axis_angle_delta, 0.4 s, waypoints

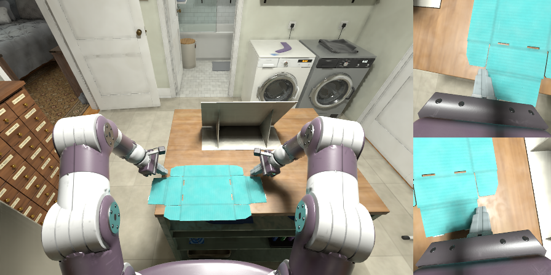R 504 -217 891, 20 43 -88, 98 0 22, 0. L 506 183 896, 17 -43 -88, -98 -1 -19, 0. Base. Camera 27 -1 1565, 72 -1 -69, -1 -100 0

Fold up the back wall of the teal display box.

right position: -12.4 10.6 0.1; rotation: 0.80 -0.58 0.12 0.8
left position: -3.4 -10.6 0.3; rotation: -0.13 0.99 0.01 6.7
base: 0.0 0.0 0.0
